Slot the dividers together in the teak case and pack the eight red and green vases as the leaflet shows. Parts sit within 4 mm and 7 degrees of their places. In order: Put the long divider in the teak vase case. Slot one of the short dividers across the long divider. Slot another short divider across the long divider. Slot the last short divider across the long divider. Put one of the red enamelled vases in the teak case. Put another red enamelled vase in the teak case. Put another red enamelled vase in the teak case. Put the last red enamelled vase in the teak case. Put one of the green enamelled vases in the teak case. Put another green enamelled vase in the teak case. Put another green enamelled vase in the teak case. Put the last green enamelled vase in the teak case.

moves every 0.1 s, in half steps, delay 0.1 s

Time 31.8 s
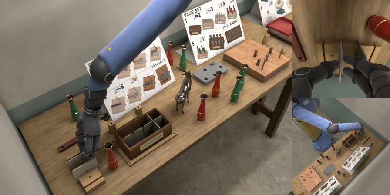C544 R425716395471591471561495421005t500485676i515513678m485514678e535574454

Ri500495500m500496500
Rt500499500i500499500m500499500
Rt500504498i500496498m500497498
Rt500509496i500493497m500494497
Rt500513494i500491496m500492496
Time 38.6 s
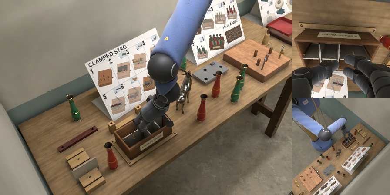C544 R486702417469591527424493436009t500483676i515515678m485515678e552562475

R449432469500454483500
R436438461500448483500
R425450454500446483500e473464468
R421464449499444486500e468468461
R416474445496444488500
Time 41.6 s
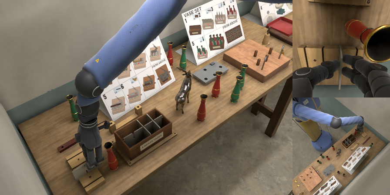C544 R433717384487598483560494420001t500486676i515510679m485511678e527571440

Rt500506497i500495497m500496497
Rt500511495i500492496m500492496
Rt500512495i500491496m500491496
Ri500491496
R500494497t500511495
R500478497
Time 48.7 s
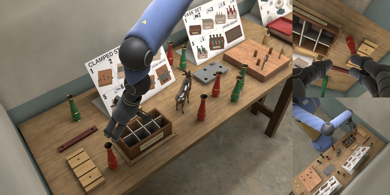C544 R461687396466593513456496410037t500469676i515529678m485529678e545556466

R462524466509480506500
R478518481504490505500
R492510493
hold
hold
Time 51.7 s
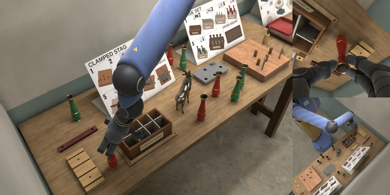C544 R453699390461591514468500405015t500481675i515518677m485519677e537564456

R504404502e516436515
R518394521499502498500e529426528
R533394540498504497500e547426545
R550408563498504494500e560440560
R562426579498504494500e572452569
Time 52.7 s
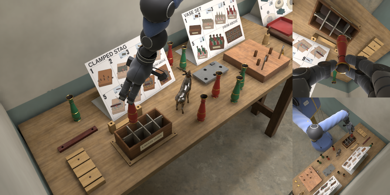C544 R476662420467594512463499407014t500481675i515517677m485519677e566536483

R579512588498506494500e597510565
R567532575e576526551
R549548555499502496500e553536537
R527548530
R509536508
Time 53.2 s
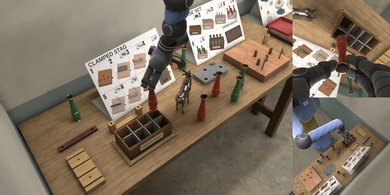C544 R493670440471595511460499408014t500481675i515517677m485519677e587539498

R500516497
hold
hold
hold
hold
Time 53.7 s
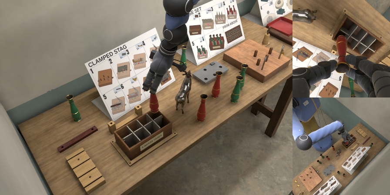C544 R494674441471595511460499408014t500481675i515517677m485519677e588543499

R503510498500500503500
R506524498496498505500e520526517
R507532500e516528515
R503532500e506526508
R503542498e501534504
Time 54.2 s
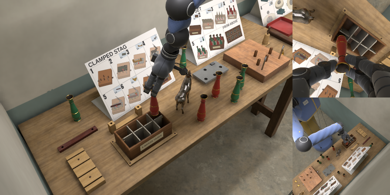C544 R495679441469595510461496408014t500481675i515517677m485519677e590546500

R500542497e501536504
R502552496e501544504
R500556497e497548502
R502550496m500494499e498540501
R500534497e500524500
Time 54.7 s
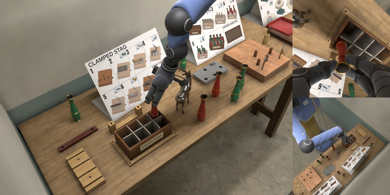C544 R495694441469595509461496408014t500481675i515517677m485519677e588556501

R502518496
hold
hold
hold
R500496497500500503500
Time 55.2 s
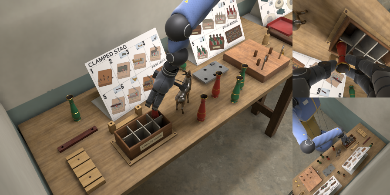C544 R495697441469594510461496408014t500481675i515517677m485518678e587559500

R498498497501500504500
hold
R499498496501500502500
hold
R502498496
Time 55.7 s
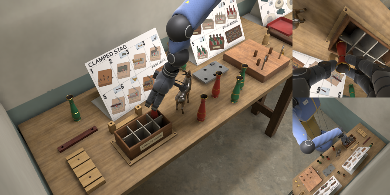C544 R494698441467594510461496408014t500481675i515517677m485518678e588560501

hold
hold
R500502497t500506499m500494497
R502506499501500502500
R502506499
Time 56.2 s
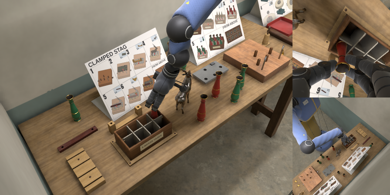C544 R495699441466594510461496408014t500481676i515517677m485518678e588560501

R500504497t500505498i500497499m500496498
Rt500501499i500499500m500499500
Rt500499500i500501500m500501501
Rt500497500i500502500m500503501
Rt500496500i500504500m500504500
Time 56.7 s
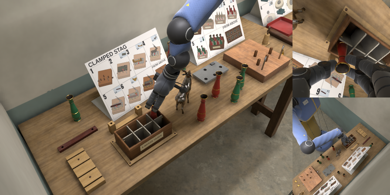C544 R495700441466593510461496408015t500480676i515517677m485518678e588562501

Rt500495500i500505500m500505500
Rt500494500i500507500m500507500
R500498497t500495500i500506500
Ri500505501
Rt500498501
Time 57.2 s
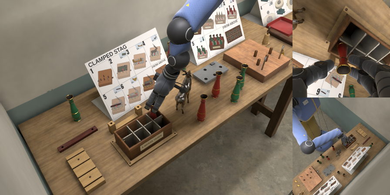C544 R495700441466593510461496408029t500473676i515525677m485526678e588562501

hold
R500496497
R500494497
hold
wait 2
R495496494506502505500
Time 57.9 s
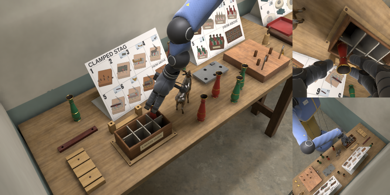C544 R495700441466593510461496408034t500471677i515527678m485527678e588562501

R490494493512502509500t500505500i500496500m500496500
R491496492510500507500t500506500i500495500m500495500
Rt500506500i500495500m500495500
Rt500506500i500495500m500495500
R502496499t500506500i500495500m500495500
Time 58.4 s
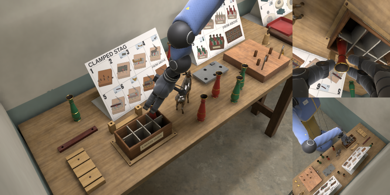C544 R493699441462591516461500408024t500476677i515523678m485523678e585562499

Rt500506500i500495500m500495500
Rt500501500i500495500m500499500
Rt500503498i500498499m500498499
Rt500506497i500497498m500495498
Rt500510497i500495498m500494498
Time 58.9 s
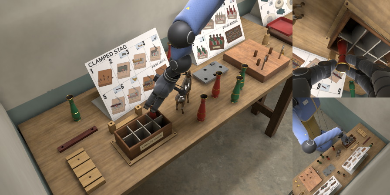C544 R493699441462591516461500408017t500480677i515519678m485520678e585562499

Rt500507497i500496498m500495498
Rt500506498
hold
Rm500494498
hold
R500494497t500506498i500495499
R500482497499500498500
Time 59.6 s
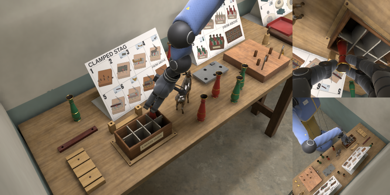C544 R493699441462591516461500408015t500482676i515519678m485520678e585562499

R502468496t500507498e501476502
R502452496499500496500
R504442495498500494500i500495498m500493498
R503436498498502494500t500508497i500494498m500492498
R503438498498500494500
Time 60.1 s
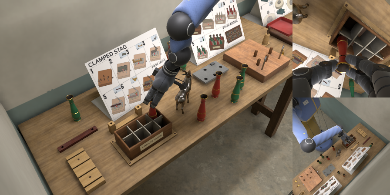C544 R493690441464592515461499408015t500482677i515519678m485520678e586555499

R502438496497500492500e506456498
R502440496e505456496
R500452497498500494500
R500464497
R500480497
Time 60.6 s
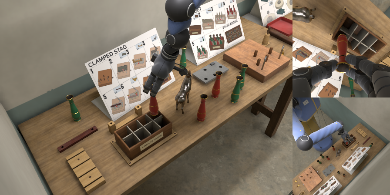C544 R494676441468594513460499408014t500482677i515518678m485519678e587544499

hold
hold
hold
R504508499500500503500
R507522502499500506500
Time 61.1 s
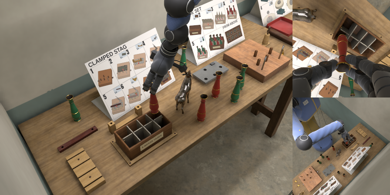C544 R494674441469594512460499408014t500482677i515518678m485519678e588543499

R507532502499500506500
R503534500
R502538499501500502500e497532502
R499544496e493534500
R501554494e493542500
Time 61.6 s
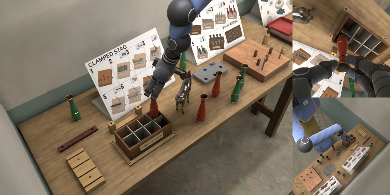C544 R495684442467593512460498408014t500482677i515518678m485519678e589550501

R502558496e496542501
R503550498
R502534499
R502518496
hold
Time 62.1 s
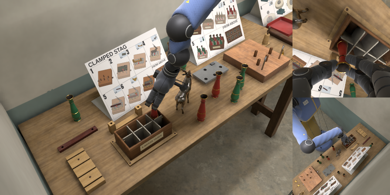C544 R495697442467593512460498408014t500482677i515518678m485519678e587559500

hold
R501498494503500500500
R501502494504500502500
R499506496
R500506497
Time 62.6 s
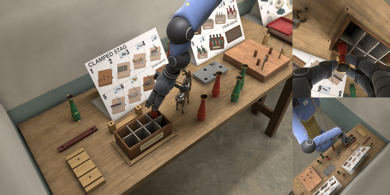C544 R495698441466593514461499408014t500482677i515518678m485519678e586560500

R500502497
R500502497t500506498i500496499m500494498
Rt500502499i500499499m500498499
Rt500499500i500501500m500501500
Rt500498500i500502500m500502500
Rt500497500i500504500m500503500
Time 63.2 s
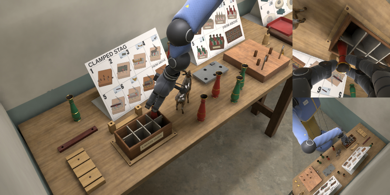C544 R495699441465593514461499408016t500481677i515519678m485520678e586562500

Rt500496500i500505500m500504500
Rt500491500i500508500m500508500
Ri500506500m500505500
hold
hold
